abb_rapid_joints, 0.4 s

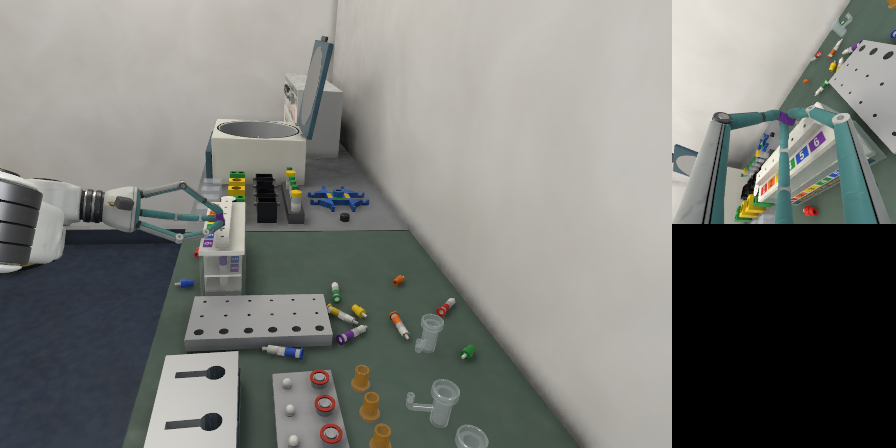R joints 62 47 -95 83 -5 -94 -60, 715 -514 180, 52 -83 -19, -8 17 -98, 14, tips 0 -12 197, 12 7 198, -11 7 198. Torso joints 401. Base. Camera -43 -864 541, 91 13 -40, 17 -98 8
MoveAbsJ [62.3,46.9,-94.7,83.4,-4.5,-93.7,-60.3], vmax, fine, tool0;
g_MoveTo 13.8;
Set_thumb [0.0,-12.3,197.4];
Set_index [12.5,6.9,198.4];
Set_middle [-11.5,6.8,198.4];
Set_torso [401.3];
Set_base [0.0,0.0,0.0];

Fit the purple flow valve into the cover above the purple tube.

MoveAbsJ [61.9,46.8,-95.0,82.9,-5.4,-93.1,-59.6], vmax, fine, tool0;
g_MoveTo 0.1;
Set_thumb [0.0,-2.6,194.2];
Set_index [-4.5,-0.6,192.1];
Set_middle [5.7,-1.4,191.8];
Set_base [0.0,-0.1,0.0];
